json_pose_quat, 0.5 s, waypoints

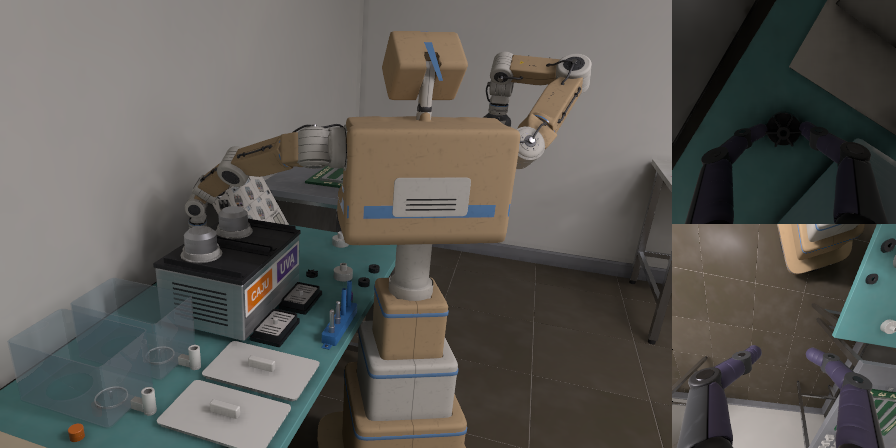R 350 -328 422, 9 -2 -100, 30 95 1, 52, tips 0 -35 146, 0 34 146. L 378 651 30, 16 4 -99, 23 -97 0, 37, tips 0 26 146, 0 -27 146. Base. Camera -1353 368 868, 92 -10 -37, -10 -100 3
{"right": {"position": [0.350, -0.328, 0.422], "rotation": [0.044, 0.151, 0.988, -0.004], "gripper": 0.052, "thumb": [0.000, -0.035, 0.146], "index": [0.000, 0.034, 0.146]}, "left": {"position": [0.378, 0.651, 0.030], "rotation": [0.010, -0.990, -0.116, -0.081], "gripper": 0.037, "thumb": [0.000, 0.026, 0.146], "index": [0.000, -0.027, 0.146]}, "base": [0.000, 0.000, 0.000]}

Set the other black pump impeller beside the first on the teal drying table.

{"right": {"position": [0.350, -0.327, 0.422], "rotation": [0.045, 0.151, 0.988, -0.004]}, "left": {"position": [0.390, 0.649, 0.226], "rotation": [0.003, -0.980, -0.165, -0.113], "gripper": 0.022, "thumb": [0.000, 0.021, 0.145], "index": [0.000, -0.019, 0.145]}}
